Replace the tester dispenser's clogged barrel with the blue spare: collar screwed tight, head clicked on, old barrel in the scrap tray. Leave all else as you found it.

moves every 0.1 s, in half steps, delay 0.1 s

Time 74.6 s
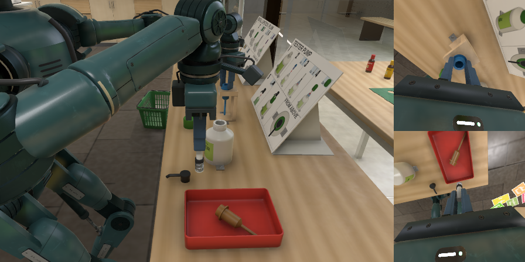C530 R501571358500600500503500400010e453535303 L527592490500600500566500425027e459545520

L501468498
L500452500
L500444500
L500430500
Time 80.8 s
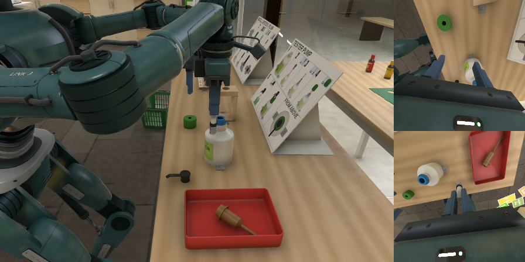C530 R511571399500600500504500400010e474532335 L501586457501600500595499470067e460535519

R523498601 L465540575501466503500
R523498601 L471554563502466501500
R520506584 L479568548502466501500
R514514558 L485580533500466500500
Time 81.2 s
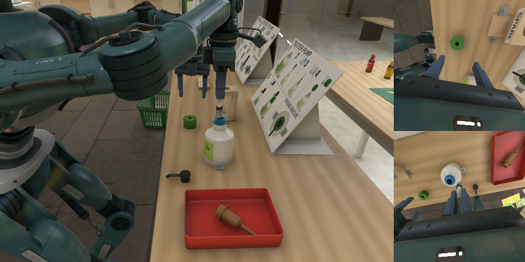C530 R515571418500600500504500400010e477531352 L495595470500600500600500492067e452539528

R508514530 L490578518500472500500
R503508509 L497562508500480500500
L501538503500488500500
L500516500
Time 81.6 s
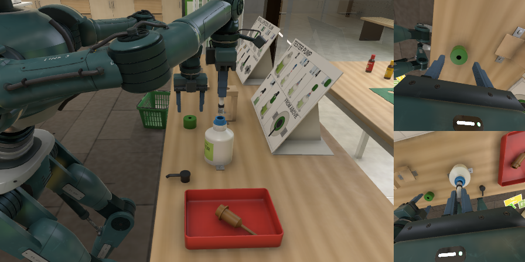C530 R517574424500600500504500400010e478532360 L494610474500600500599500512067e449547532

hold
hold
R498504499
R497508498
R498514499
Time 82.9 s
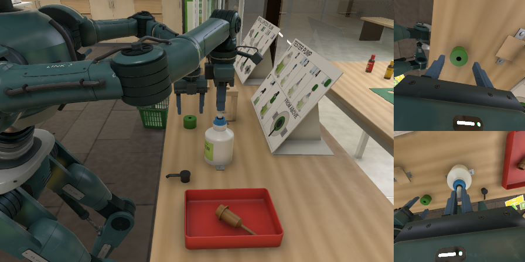C530 R516584424500600500504500400010e478538358 L494611473500600500599500512067e449547532

R500516500
R500508500
hold
hold
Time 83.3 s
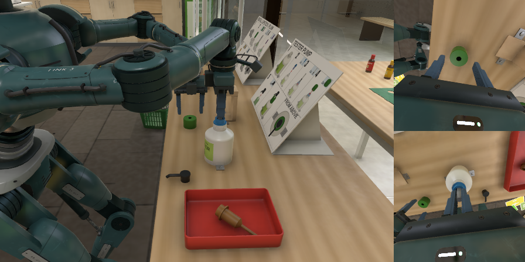C530 R516588423500600500504500400010e479540358 L494611473500600500599500512067e449547532

R500502500500500500519
hold
hold
hold
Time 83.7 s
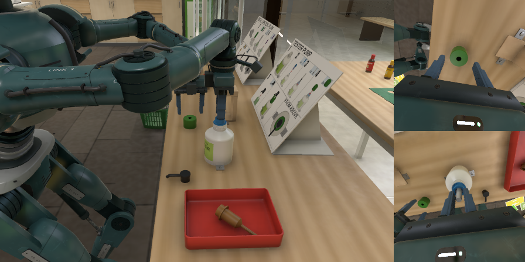C530 R516588423500600500504500400025e479540358 L494611473500600500599500512067e449547532

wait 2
R500498500
R500488500
R499478502
R499468502
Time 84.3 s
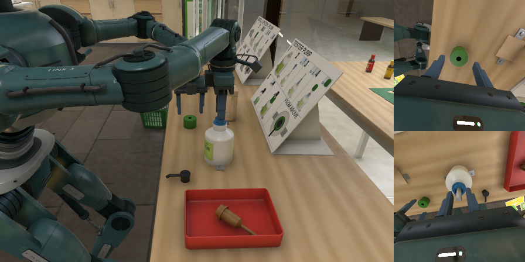C530 R516587423500600500504500400029e479538358 L494611473500600500599500512067e449547532

R499458497500500500522 L500502500
R495452475 L498516499e501500498
R489456449 L498534499501498498500e502506497
R483476425 L499542497
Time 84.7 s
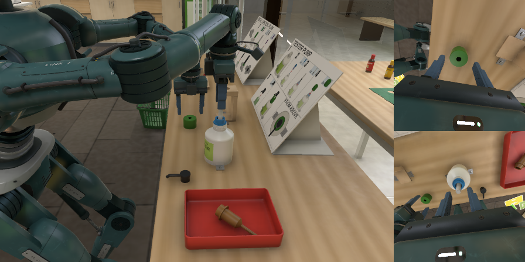C530 R516579422500600500504500400041e478535356 L494612474500600500599500512067e449547532

R480500409 L498544499
R479512400499502502500 L500534500
R477514399 L501522498500500500470
R475514398 L500510500
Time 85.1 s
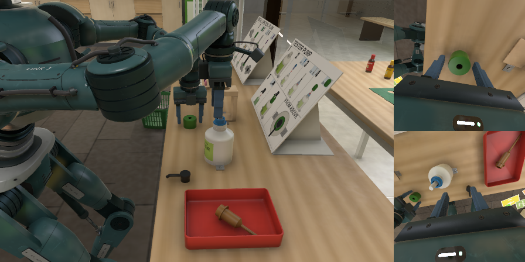C530 R512577403501600500503500400051e475534338 L494621473500600500599500513067e449550531

R477512399
R477512399 L500500500
R478512402
R478512402
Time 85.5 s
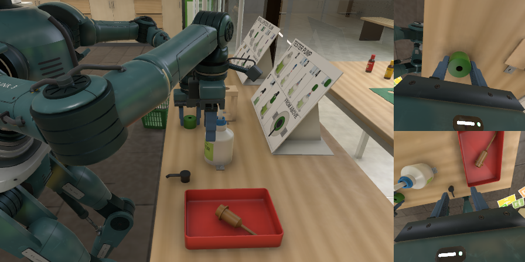C530 R506580381500600500503500400051e467537318 L494622473500600500599500513047e449551531

R478512405
R482510424
R487508448
R495504472
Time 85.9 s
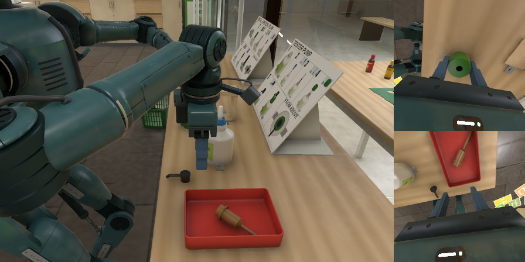C530 R502582362500600500503500400051e455540303 L494622473500600500599500513047e449551531

hold
hold
hold
L500476500
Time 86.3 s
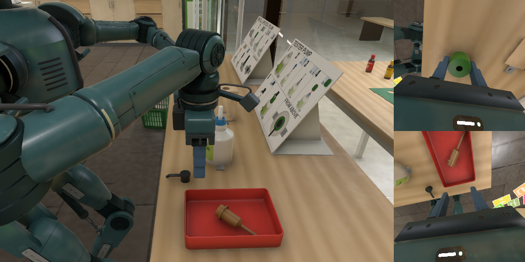C530 R501583358500600500503500400051e453540301 L494622473500600500599500513047e449551531

L501448498
L502420494
L504406488
L509400480
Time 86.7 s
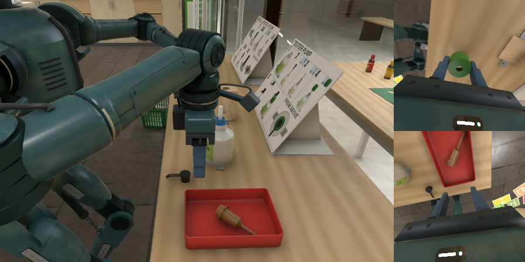C530 R501583358500600500503500400051e453540301 L494612473501600500599499513047e449547531

L515400471e523456477
L517402465e529454469
L518404459e529454464
L524414448e533456455
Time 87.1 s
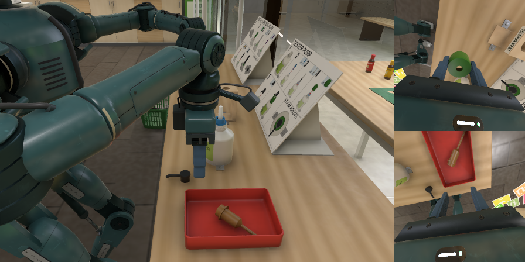C530 R501583358500600500503500400051e453540301 L496590467500600501599500513047e453538527

L529426437
L536446423
L541466412
L544484409
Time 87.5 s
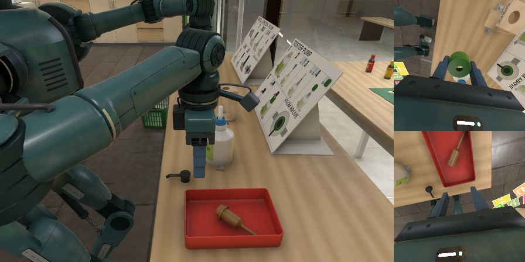C530 R501583358500600500503500400051e453540301 L503574454500600501599500513047e462530514

L545490407
L546494405498502499500
L541500412
L530520436
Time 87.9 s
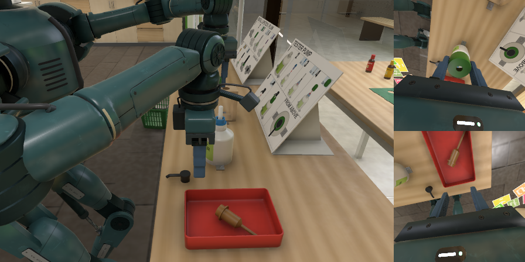C530 R501583358500600500503500400051e453540301 L512571434500600501599500512047e471528493

L518540464e508516467
L509550487e505516489
L504548498
L500540500
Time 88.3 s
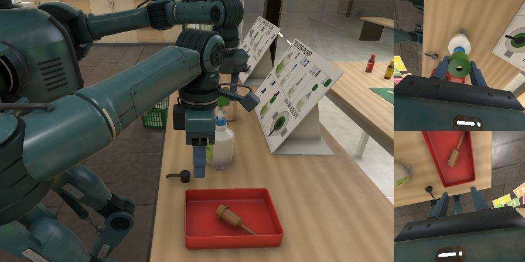C530 R501583358500600500503500400051e453540301 L517578424500600500599500512047e473530483

L499528502
L499516502
hold
hold
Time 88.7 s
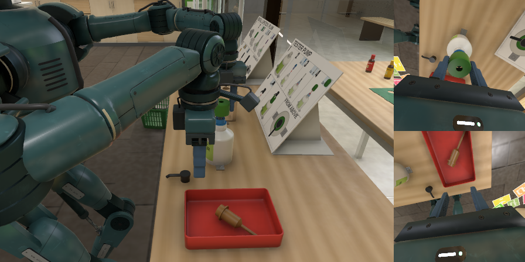C530 R501583358500600500503500400051e453540301 L517584424500600500599500512047e473534484

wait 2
L501502498
L501508498
L498514499
L498516499
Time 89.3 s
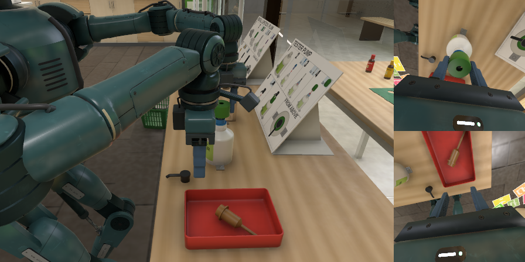C530 R501583358500600500503500400051e453540301 L517585424500600500599500512047e473534484

L500516500
L500520500
L500522500
L500522500
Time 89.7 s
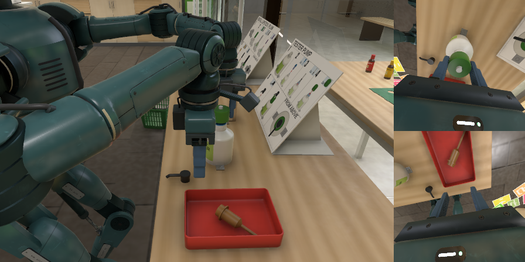C530 R501583358500600500503500400051e453540301 L517589424500600500599500512047e474536484

L500520500
L500516500
hold
L501502498
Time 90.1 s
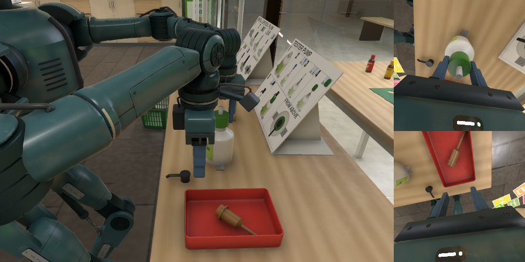C530 R501583358500600500503500400051e453540301 L517593424500600500599500512047e474538485

hold
hold
L501502498500544500500
L501502498499588502500e500502500
L501502498499606502500
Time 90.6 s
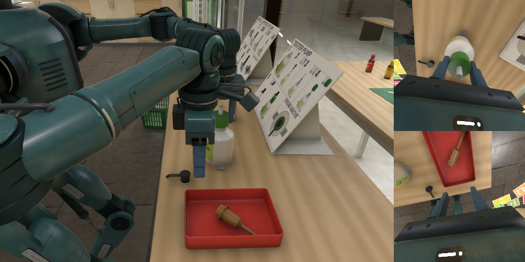C530 R501583358500600500503500400051e453540301 L517593424500600501600500490047e474539485

L501502498499608502500
L501502498499610502500e500502500
L501502498499608502500
L501502498499608502500
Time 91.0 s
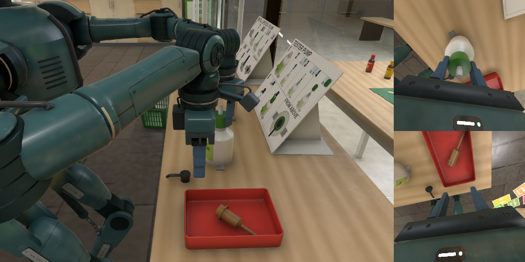C530 R501583358500600500503500400051e453540301 L517593424501600500570500429047e474539485

L501502498499608504500
L501502498501608503500e499502497
L501502498499608502500
L501502498499608502500
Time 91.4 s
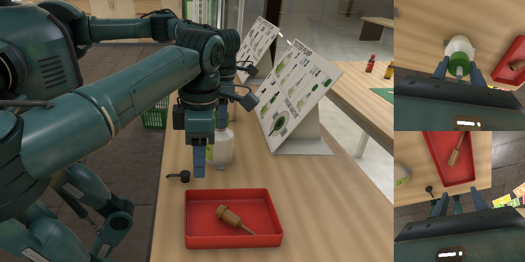C530 R501583358500600500503500400051e453540301 L517593424501600500498500400047e474540485

L501502498499610502500e501496496
L501502498499610502500
L501502498499608502500
L501502498499608502500
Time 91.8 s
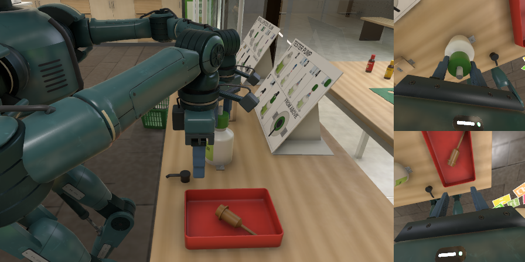C530 R501583358500600500503500400051e453541301 L517593424501600500427501432047e474540485

L501502498499610502500e501500498
L501502498499610504500
L501502498499608504500
L501502498499608504500
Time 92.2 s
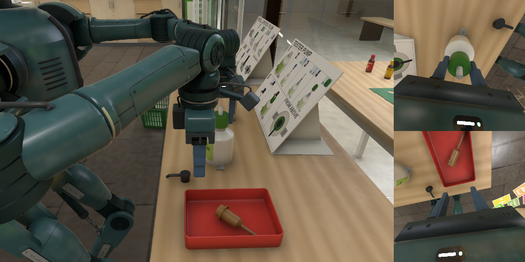C530 R501582358500600500503500400051e453540301 L517593424501600500400501506047e474540485

L501502498501608503500e501500496
L501502498501608503500
L501502498501608503500
L501502498501610503500e499496497
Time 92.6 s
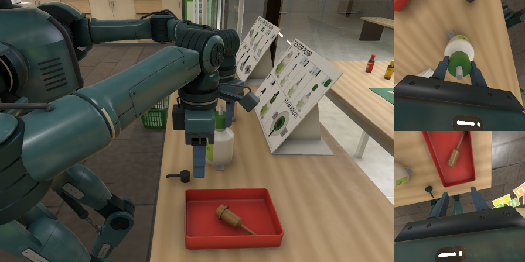C530 R501583358500600500503500400051e453540301 L517593424501600500435501576047e474541485

L501502498501608503500
L501502498501608503500
L501502498501610503500
L501502498501608503500e499502497
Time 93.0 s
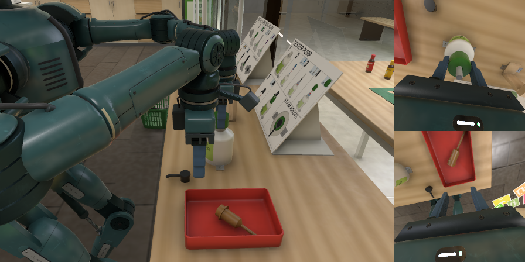C530 R501583358500600500503500400051e453540301 L517594424501600500509500600047e474541485

L501502498499600502500
L501502498499564502500
L501502498500526500500
hold
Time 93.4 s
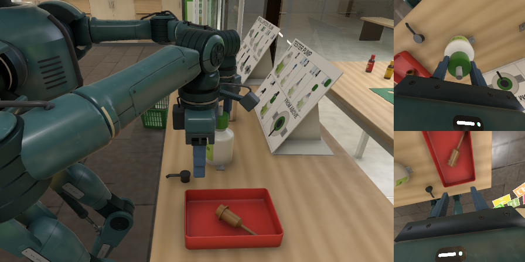C530 R501583358500600500503500400051e453540301 L517594424501600500570499572047e474542485

hold
L500500500
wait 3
L501502498500498500513
L501502498500490500500
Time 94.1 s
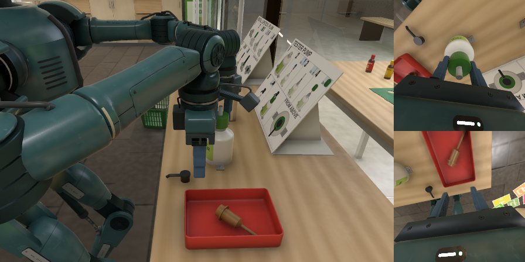C530 R501583358500600500503500400051e453540301 L517594424501600500570499571047e474542485

L500502500500454500500
L500500500500414500500
L500500500500396500500e502500501
L500500500501392498500
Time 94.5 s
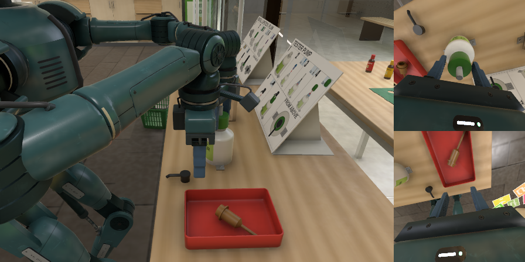C530 R501583358500600500503500400051e453540301 L517594424500600500533500594060e474542485

L500500500503392499500
L500500500500392500500e502500501
L500500500500392500500
L500500500501390498500
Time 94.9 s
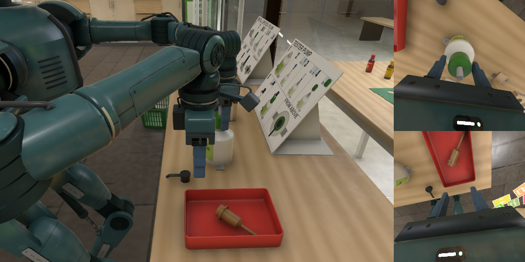C530 R501583358500600500503500400051e453540301 L517594424500600500464500593060e474542485

L500500500503390499500e501498498
L500500500500392500500
L500500500501392498500
L500500500501392498500e501498498
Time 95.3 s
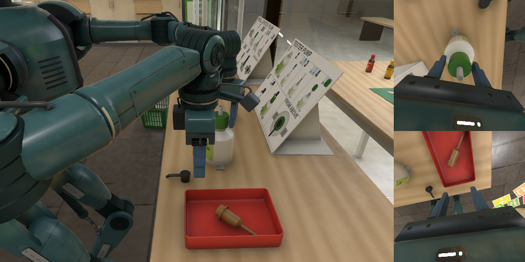C530 R501583358500600500503500400051e453540301 L517594424500600500404500528060e474543485

L500500500500392500500
L500500500500392500500
L499500502502390501500e501498498
L500500500503392499500
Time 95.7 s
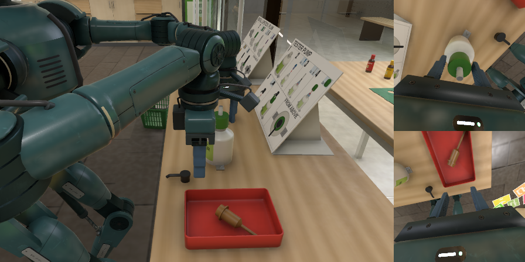C530 R501583358500600500503500400051e453539301 L517594424500600500414500450060e474542485

L500500500501392498500
L500500500501392498500e501500503
L500500500500390500500
L501500498500392500500
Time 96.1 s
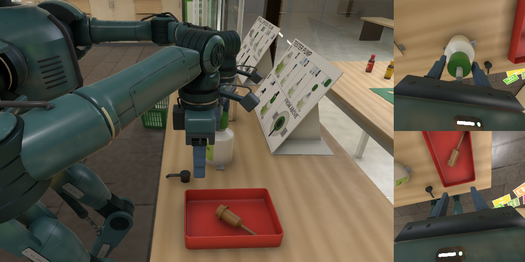C530 R501583358500600500503500400051e453540301 L517594424500600501468501405060e474542485

L500500500501392498500e502498501
L500500500501398498476
L500498500500438500500
L500500500
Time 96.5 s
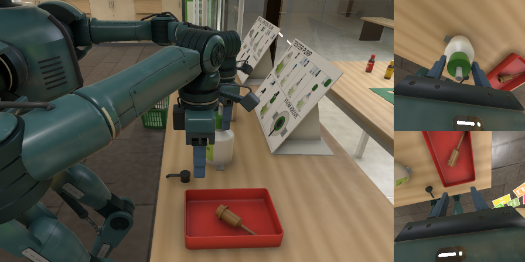C530 R501583358500600500503500400051e453540301 L517594424500600500545500411057e474542485

L500500500500498500500
L501500498500508500500
L500500500500546500500
L500500500500586500500e502496501
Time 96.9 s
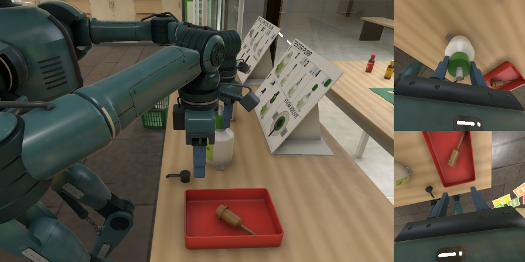C530 R501583358500600500503500400051e453540301 L517594424500600500551500414047e474543485

L500502500499606502500
L501502498499610502500
L500502500499608502500e502498501
L500502500499608502500
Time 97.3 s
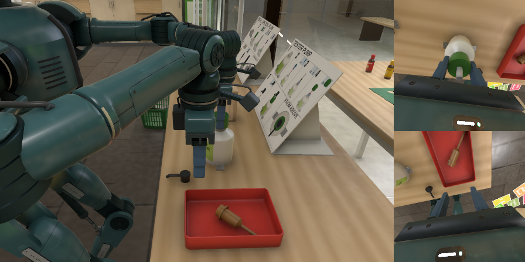C530 R501583358500600500503500400051e453540301 L517594424500600501482501402047e474543484

L500502500499608502500
L500502500498608503500
L500502500498610503500e502498501
L500502500498608503500
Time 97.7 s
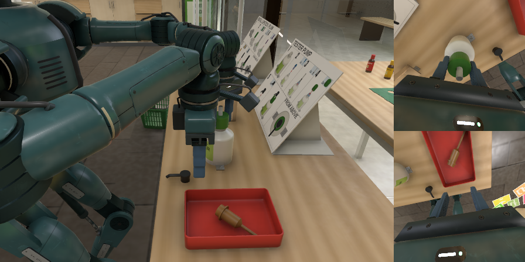C530 R501583358500600500503500400051e453540301 L517594424501600501411501454047e474542485

L500502500499608504500
L500500500499608504500
L500500500499608504500e501498498
L500500500499608504500
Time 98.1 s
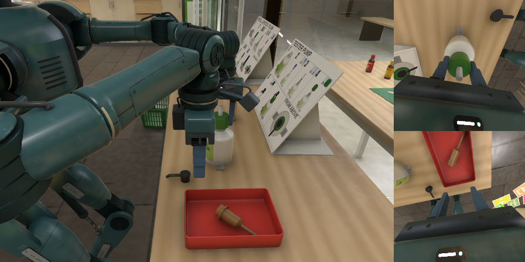C530 R501583358500600500503500400051e453540301 L517594424502600500403501524047e474543485

L500500500499608504500
L500500500499610504500e502498497
L500500500501608503500
L502500501501608503500
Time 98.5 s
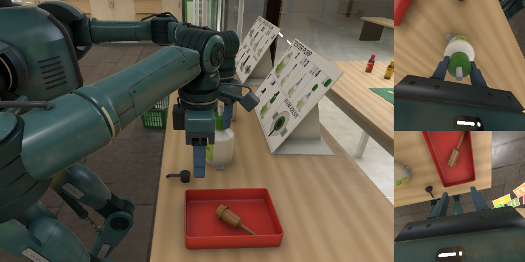C530 R501583358500600500503500400051e453540301 L517594424501600499450501587047e474542485

L502500501501608503500
L503500499502608501500e503496495
L503500499502610501500
L501500498502602501500
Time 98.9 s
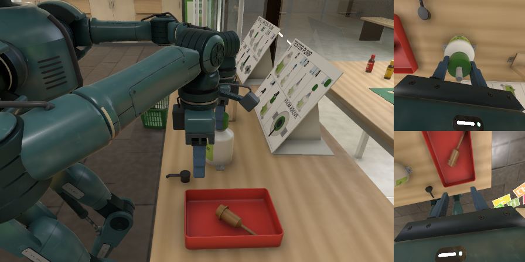C530 R501583358500600500503500400051e453540301 L517594424501600500528500596047e474543485

L501500498502564501500
hold
hold
hold
